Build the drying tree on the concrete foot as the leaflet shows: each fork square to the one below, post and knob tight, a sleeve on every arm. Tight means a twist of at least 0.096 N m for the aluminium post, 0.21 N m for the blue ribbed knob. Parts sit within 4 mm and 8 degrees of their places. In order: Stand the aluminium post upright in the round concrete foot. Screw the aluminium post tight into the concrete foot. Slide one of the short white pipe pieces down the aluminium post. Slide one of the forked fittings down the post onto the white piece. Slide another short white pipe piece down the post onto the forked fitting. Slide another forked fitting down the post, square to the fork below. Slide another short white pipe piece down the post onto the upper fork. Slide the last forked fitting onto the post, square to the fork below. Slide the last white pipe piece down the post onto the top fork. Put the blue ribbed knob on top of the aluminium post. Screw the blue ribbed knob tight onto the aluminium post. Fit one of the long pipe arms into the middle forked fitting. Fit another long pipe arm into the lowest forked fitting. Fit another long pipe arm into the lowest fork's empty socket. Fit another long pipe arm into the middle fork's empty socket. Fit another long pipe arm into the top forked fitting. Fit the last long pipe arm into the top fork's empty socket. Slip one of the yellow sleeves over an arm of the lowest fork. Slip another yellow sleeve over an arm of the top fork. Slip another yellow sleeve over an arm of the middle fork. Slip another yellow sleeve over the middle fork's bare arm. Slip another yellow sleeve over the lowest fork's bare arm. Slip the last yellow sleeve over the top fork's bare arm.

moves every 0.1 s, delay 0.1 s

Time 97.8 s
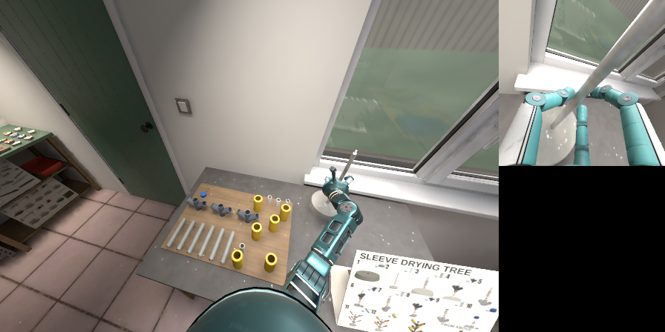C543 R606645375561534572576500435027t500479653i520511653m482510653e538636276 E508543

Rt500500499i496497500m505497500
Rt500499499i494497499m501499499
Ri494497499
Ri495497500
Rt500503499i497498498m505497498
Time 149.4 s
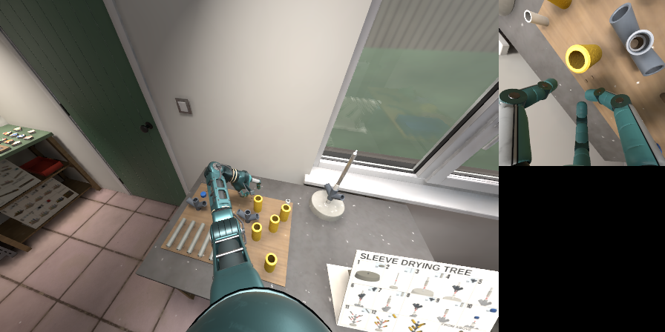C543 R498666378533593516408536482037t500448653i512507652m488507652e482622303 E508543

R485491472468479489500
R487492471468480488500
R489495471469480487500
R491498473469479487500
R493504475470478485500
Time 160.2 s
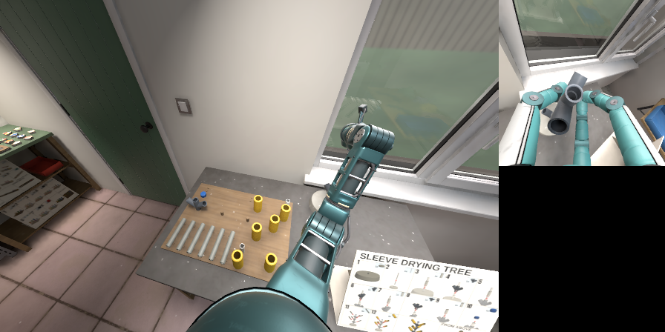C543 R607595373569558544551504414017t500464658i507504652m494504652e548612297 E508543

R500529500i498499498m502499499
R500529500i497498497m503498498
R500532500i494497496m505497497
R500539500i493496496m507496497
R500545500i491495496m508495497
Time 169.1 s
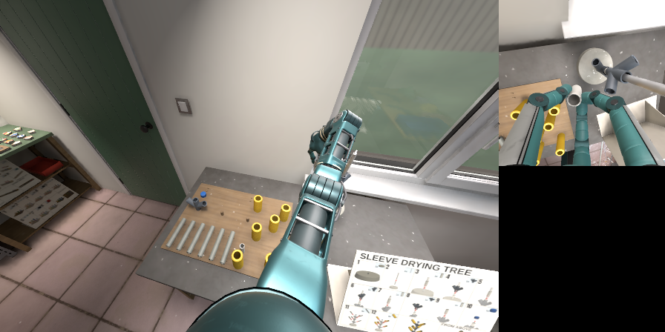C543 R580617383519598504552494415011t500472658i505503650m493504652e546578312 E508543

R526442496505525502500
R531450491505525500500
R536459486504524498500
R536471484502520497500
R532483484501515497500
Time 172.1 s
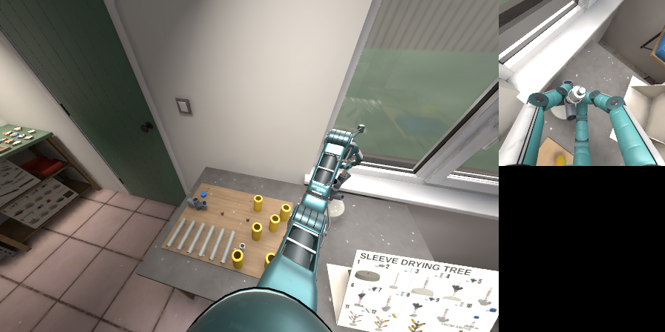C543 R605618374572569505495512401012t500472658i506504651m493504652e535616303 E508543

R499528501499501492500
R500523501500500497500i498499499
R500517501
R500511500
R500506501
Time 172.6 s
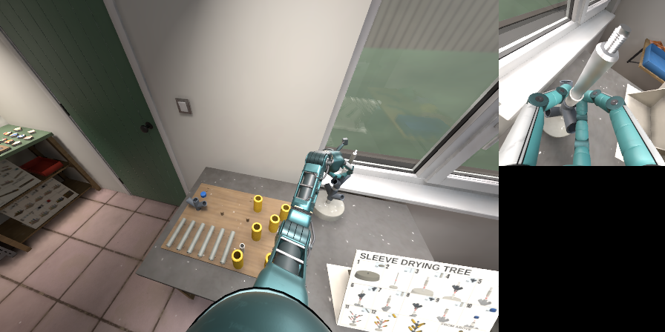C543 R605630374579561504496512401013t500472658i508504653m493504652e531622300 E508543

hold
hold
Rt500498499i504503500m496503500
Rt500493499
Rt500495498
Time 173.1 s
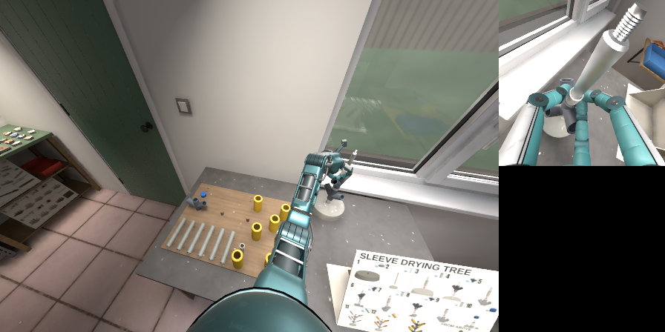C543 R605631374579561504496512401016t500470657i509505652m492505651e531622300 E508543

Rt500493499m496503500
Rt500489500m496503500
Rt500486501
Rt500490499m500500501
Rt500494498
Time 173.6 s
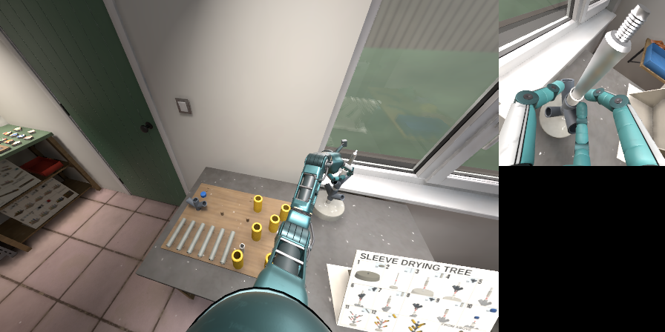C543 R604631374579561504496512401033t500454657i512507653m486508651e531622299 E508543

Rt500495497
Rt500495497
Rt500497498
hold
hold
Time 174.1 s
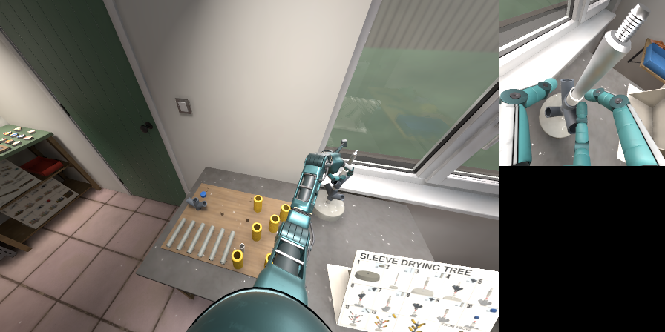C543 R605631374579561504496512401037t500448653i512507653m488507652e531622299 E508543

R496497499
R491493499
R483488500499499499500
R477486501497497497500
R474489503493492492500
R473495504489487486500
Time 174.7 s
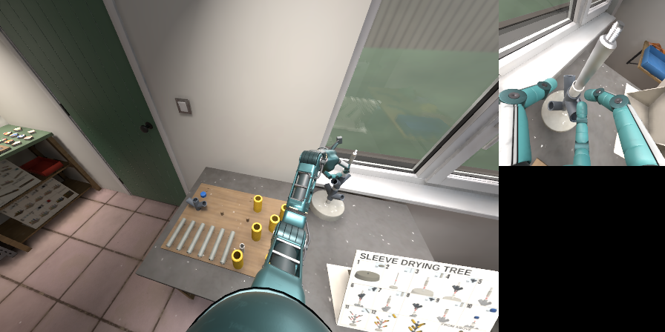C543 R596625375581558506501509400037t500448653i512507653m488507652e526625299 E508543

R472502507486481480500
R470505510483477475500
R467507510482477473500
R464507509483477473500
R460508509483476472500
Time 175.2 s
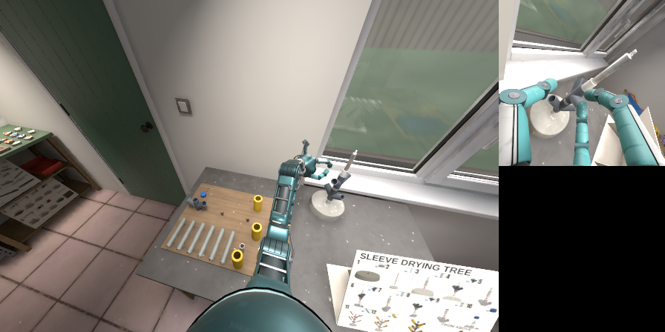C543 R580626380593525528534472410037t500448653i512507653m488507652e515637289 E508543

R457508508483476471500
R456508506484477471500
R454508505484477471500
R453508505485477470500
R452509505486476470500
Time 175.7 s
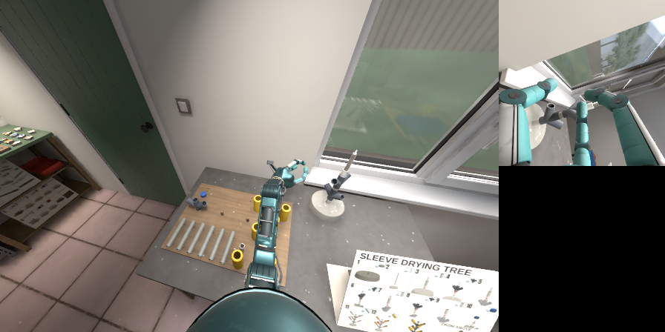C543 R555630384576491565539426445037t500448653i512507653m488507652e507646275 E508543

R452509503488476469500
R452508502489476469500
R451509501490476469500
R453510501492477470500
R471507500495486481500
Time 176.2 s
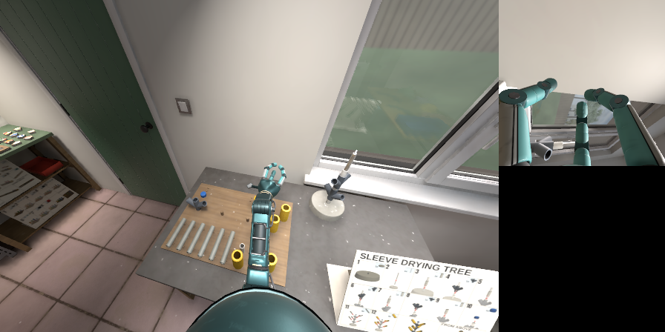C543 R526635387529477593505403475037t500448653i512507653m488507652e504650265 E508543

hold
hold
hold
hold
R478505499498490486500
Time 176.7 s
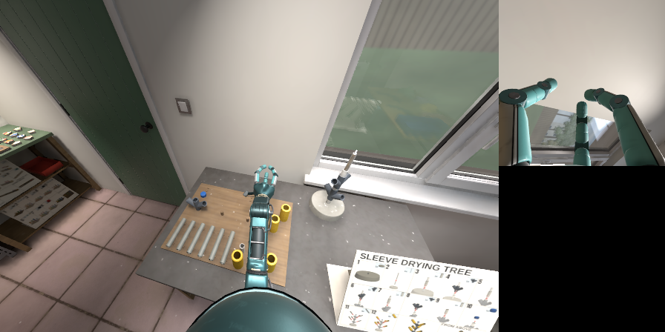C543 R521636387519477596497403477037t500448653i512507653m488507652e504650264 E508543

R456511498495479473500
R449515495494476469500
R449515494495476468500
R450516493497475468500
R451516492498474468500
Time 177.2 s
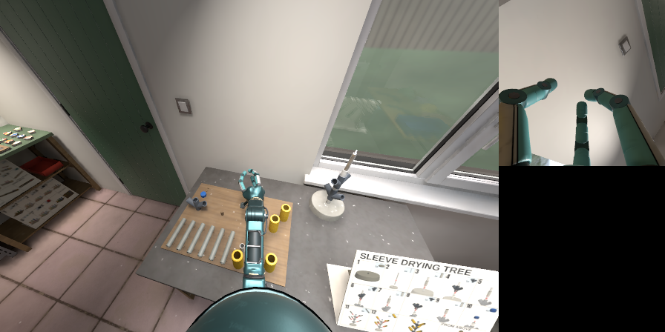C543 R493643384466490594453415474037t500448653i512507653m488507652e503651262 E508543

R453516491499474468500
R453515490500474468500
R455515488501473469500
R456515488502473470500
R458517487503473470500
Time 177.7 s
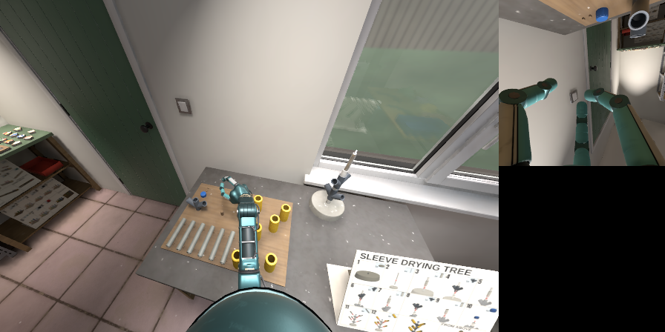C543 R467653377428522566433452444037t500448653i512507653m488507652e500649266 E508543

R459518487503472470500
R461520486504471471500
R462521486505471472500
R466520486506473474500
R471518487505476477500
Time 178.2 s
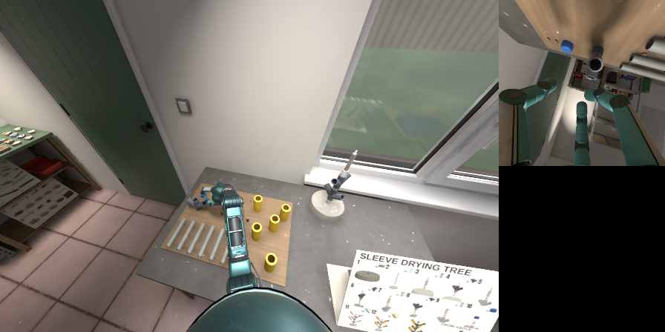C543 R445665369425560529457490410037t500448653i512507653m488507652e495646274 E508543

R480514491504482484500
R489508495503489490500
R495504497502495495500
hold
hold
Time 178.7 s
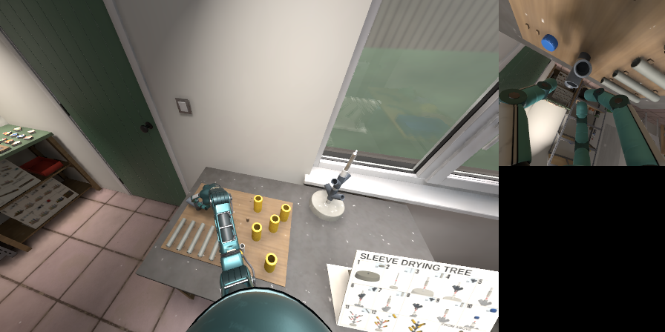C543 R439670366433571519474501403037t500448653i512507653m488507652e491645276 E508543

hold
R497505501499500500500
R492510503
R487514505
R484517506
R486515505
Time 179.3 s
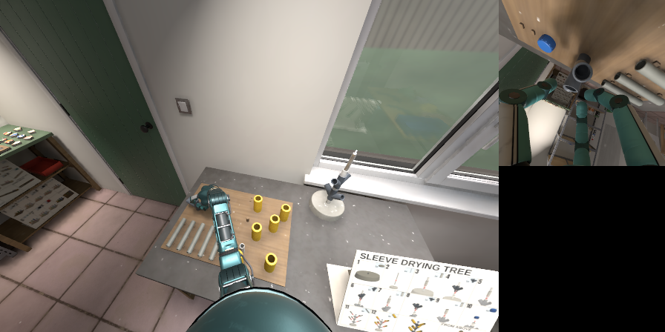C543 R435674367432572518474500403037t500448653i512507653m488507652e489643278 E508543

R491510503
R496505501
R499502501
hold
R500500500
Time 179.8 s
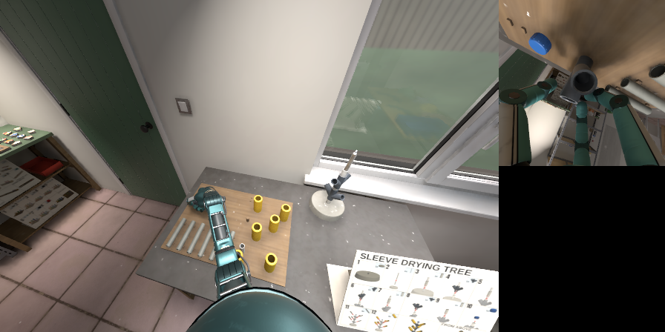C543 R432679369433572518474500404037t500448653i512507653m488507652e488643279 E508543

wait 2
Rt500512500i494496499m507496499
Rt500511502
Rt500507503
Rt500508503
Rt500511501
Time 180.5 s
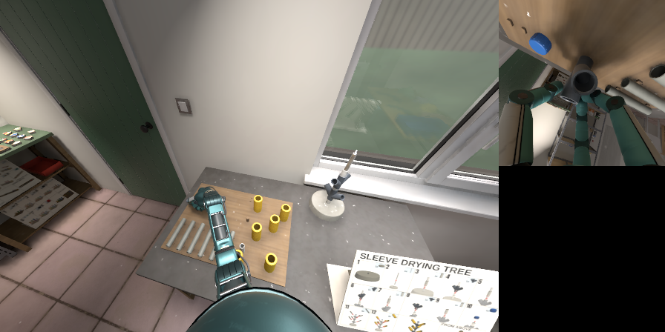C543 R432679369432571518474500404023t500458655i507504652m493504652e488643279 E508543

Rt500513500
Rt500515499i498499499
Rt500516498i497498498m503498499
Ri495497496m505497497
Ri494496495m506496496
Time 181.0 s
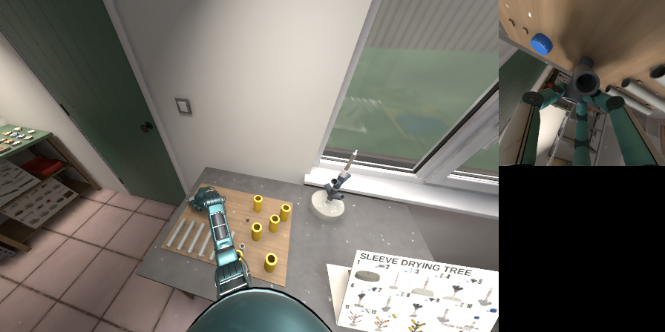C543 R432678369433571519474500404018t500465658i508504652m493504652e488643279 E508543

Ri492495495m508495495
Ri490494494m509495494
R500499499i489494494m510494494
R500496499
R499491499
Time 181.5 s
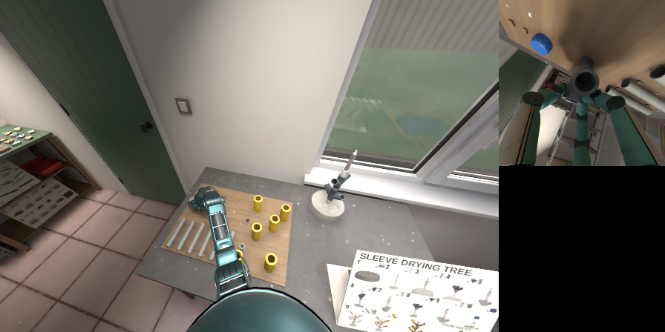C543 R432678369433572518474500404017t500465658i507504652m494504651e488643279 E508543

R500482500
R502474501
R511470505498501500500i498499500m501499500
R522469509496502499500i497498499m502499499
R536469514495502499500i495497498
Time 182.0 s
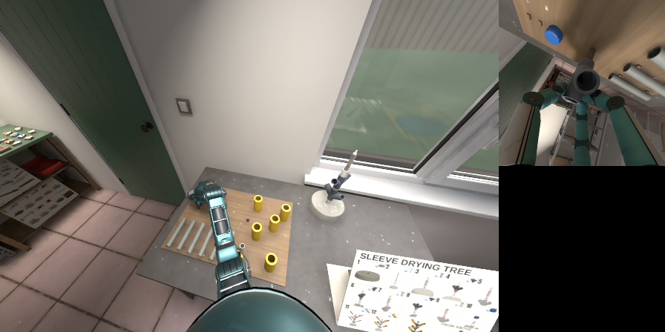C543 R437665371433572518472497404018t500465658i508505653m493504652e489641283 E508543

R547470516494503500500i493496496m505497497
R554470516494504500500i491495495m506496496
R556470515494504499500i490494494m508496495
R556470513495503499500
R557470512495504499500
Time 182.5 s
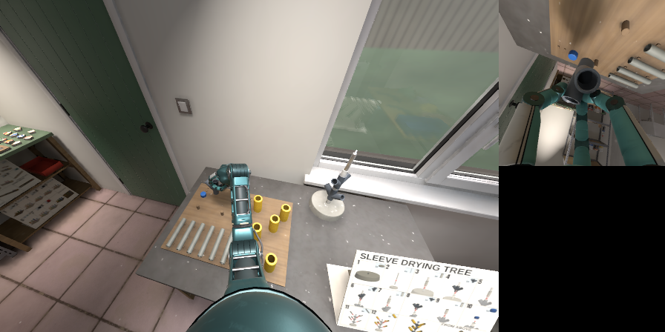C543 R465648379435575514466488407017t500465658i507504652m493504651e499633295 E508543

R557469511496504500500
R557468510497504500500
R556468508497505500500
R555466507497505500500
R556466506497505499500
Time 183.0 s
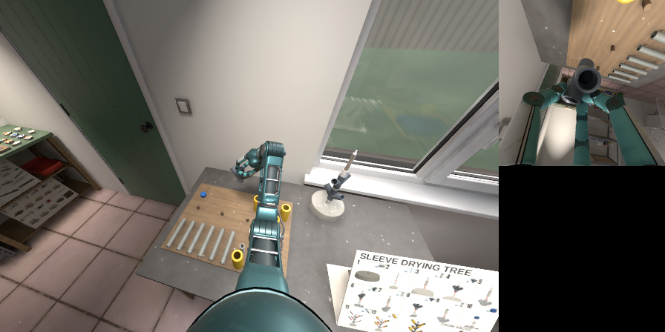C543 R497630384436575515457482411017t500465658i507504652m493504651e515621306 E508543

R556467504498506499500
R557468503499506499500
R557468501499507499500
R557468500500508499500
R556468499501508499500
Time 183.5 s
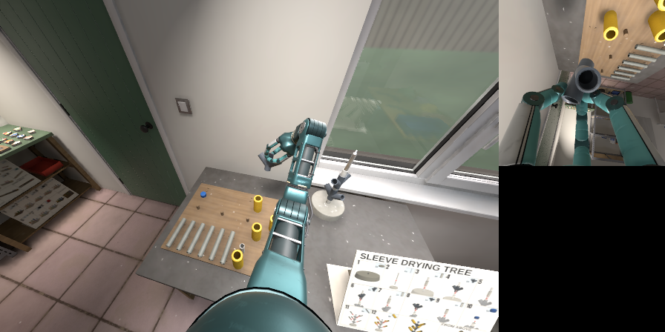C543 R528613385439576521446480418017t500465658i507504652m494504651e533605311 E508543

R556467499501508499500
R554465498502508499500
R553463497503509499500
R553462495503510499500
R553463494504510499500
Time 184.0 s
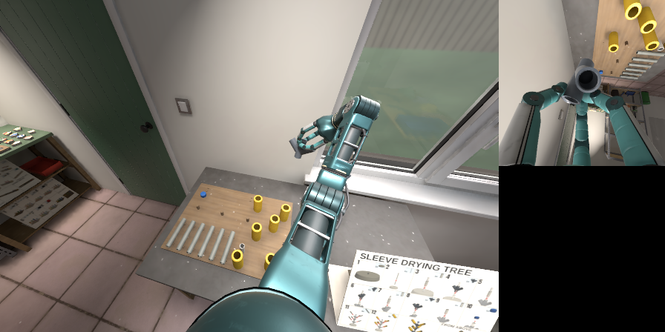C543 R559593384445576534433484427017t500465658i507504652m494504651e549587309 E508543

R553465493504510498500
R555470490504511497500
R557475488503512496500
R556482487502512495500
R552489486502511494500
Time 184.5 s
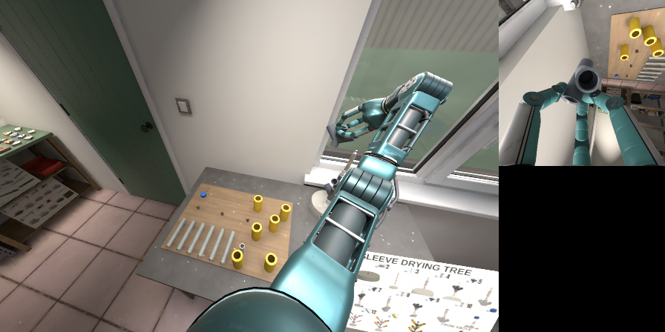C543 R590578379457576548419492442017t500465658i507504652m494504651e562569301 E508543

R540499488501509495500
R526505491501506497500
R512507496
R504507499500501499500
hold
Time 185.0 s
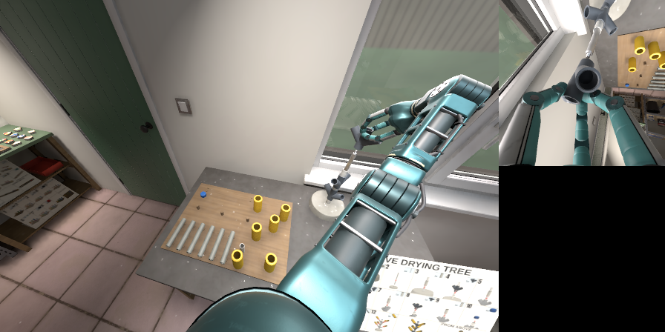C543 R603580375466578553414497450017t500465658i507504652m494504651e566569297 E508543

R499501500
hold
hold
hold
R499503501502500498500
R498506501503500495500
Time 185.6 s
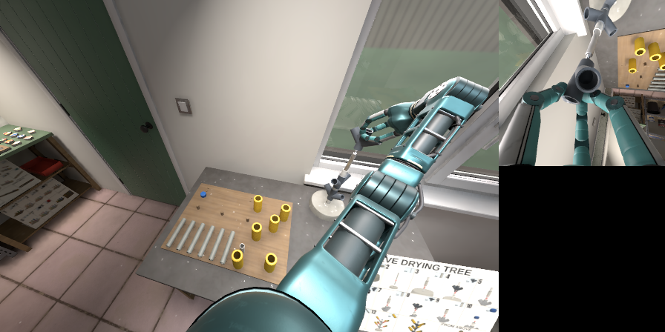C543 R603581375467578554414499450017t500465658i507504652m494504651e565571298 E508543

R498507500
R499507500
R500511500
R500515499
R500520499
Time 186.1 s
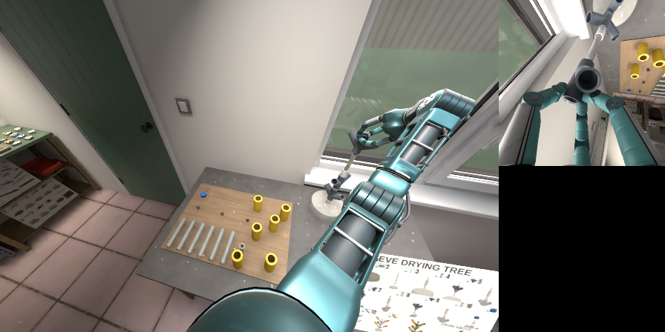C543 R602586375470578555414502450017t500465658i507504652m494504651e565579297 E508543

R500525500
R500529500
R499531500501500500500
R500531500503500502500
R500530500504500503500
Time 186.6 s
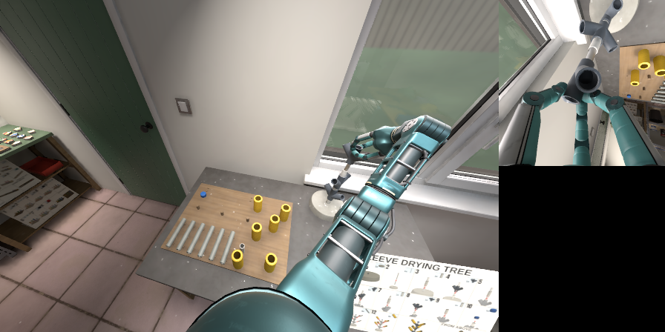C543 R603602375469576557414502450017t500465658i507504652m494504651e563592295 E508543

R500529499505500503500
R500527499505500502500
R500519500
R500512500
hold
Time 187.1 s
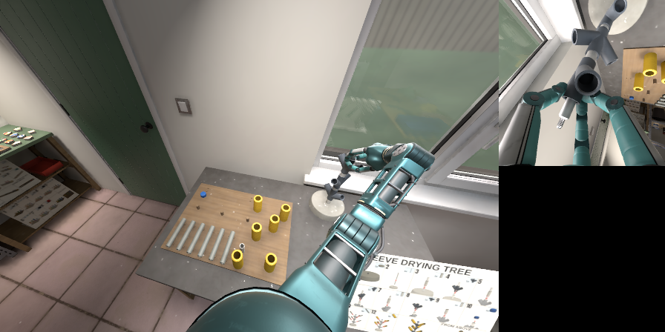C543 R602614375467572561414502450017t500465658i507504652m494504651e561601292 E508543

hold
hold
Rt500495499i506503500m494503500
Rt500487499
Rt500488499i506503500m494503500
Rt500487498i506503499m494503499
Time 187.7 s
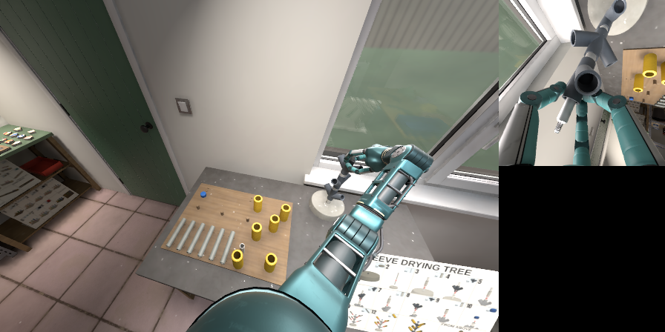C543 R603615375467572561414502450029t500457657i511506652m489506651e561602292 E508543

Rt500490497i506503499m493504500
R500500500t500494497i508505501m492505501
Rt500500498i506503502m494503502
Rt500503498
Rt500503499
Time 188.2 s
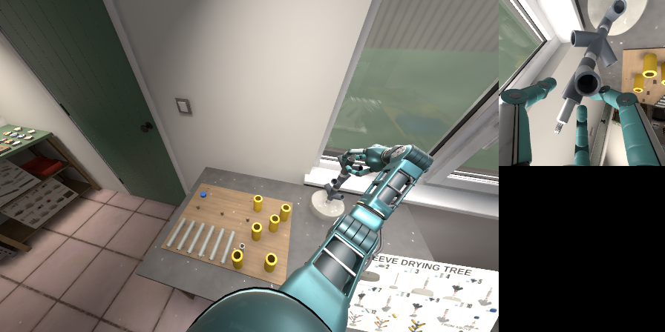C543 R603615375467572561414502450049t500448653i520512652m480512652e561602292 E508543

hold
hold
R501497497
R504492493
R507484488
R508478484501501501500
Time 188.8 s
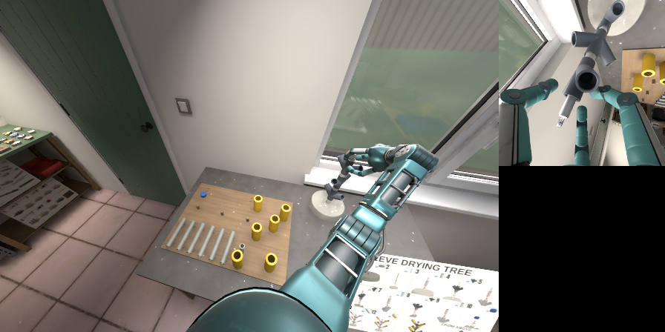C543 R604611372467572561414502450049t500449653i520512653m480512652e563600290 E508543

R505473484503505503500
R498471487506509506500
R486472492511514511500
R475476496515519516500
R465485498516520522500
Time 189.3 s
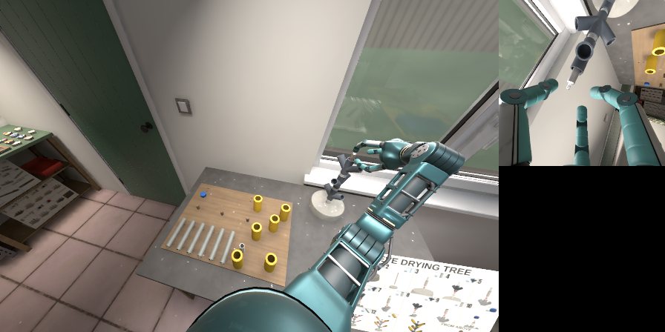C543 R600596366472555578405494470049t500449653i520512653m480512652e561608287 E508543

R459495498516519527500
R457509499513516532500
R455522499510513535500
R454532500507511537500
R454538501503510538500
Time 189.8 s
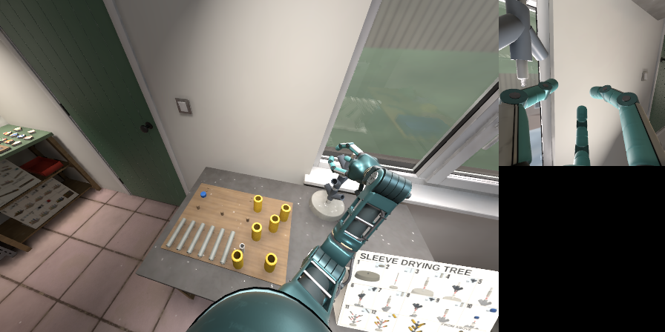C543 R577601366477520595418443493049t500449653i520512653m480512652e544630280 E508543

R454542500500509538500
R453543498498509538500
R453542495497509538500
R455539494495509538500
R456535493493510538500
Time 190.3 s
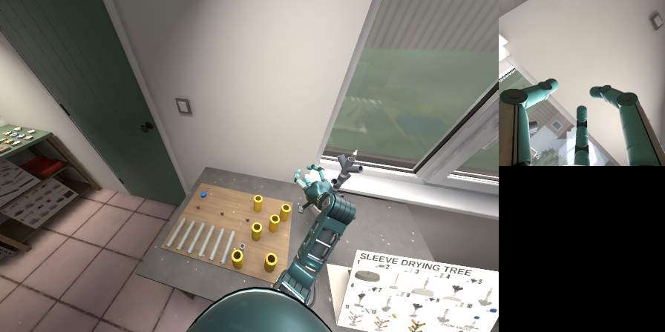C543 R551624364486510599477403506049t500449653i520512653m480512652e525645270 E508543

R458531492492511537500
R460526490492511537500
R461520489491511536500
R462513488489513535500
R463508487487514534500
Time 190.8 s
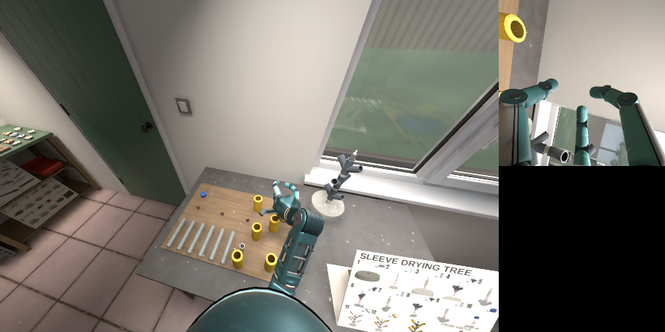C543 R529637359499521598547414519049t500449653i520512653m480512652e513650260 E508543

R465506484486515533500
R467506479485516531500
R468510474482517528500
R470516470480517527500
R474526466479518524500
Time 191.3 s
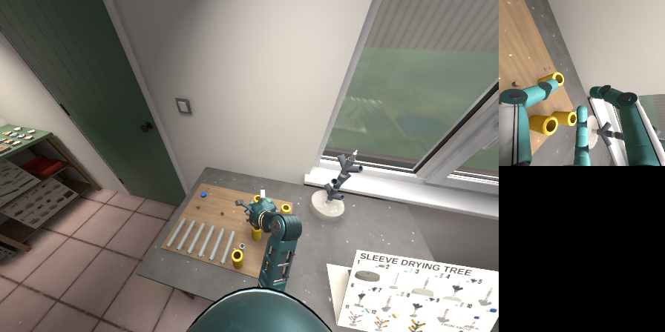C543 R511643346508553584590460516049t500449653i520512653m480512652e507652255 E508543

R477535463477518521500
R479540461476518519500
R482542460477517516500
R485541462479514513500
R487536466481512510500
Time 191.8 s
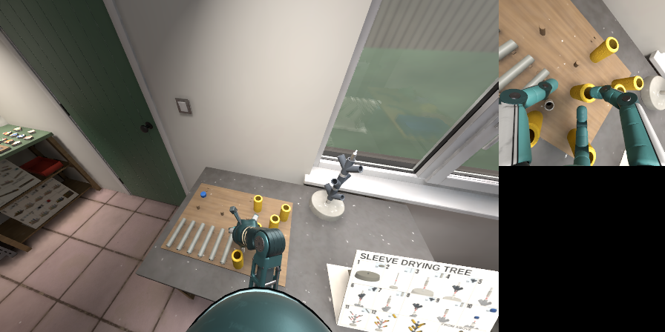C543 R500665324508585551600495493049t500449653i520512653m480512652e502653240 E508543

R491526474486508507500
R495515484492505504500
R497507492496503502500
R499503497
hold
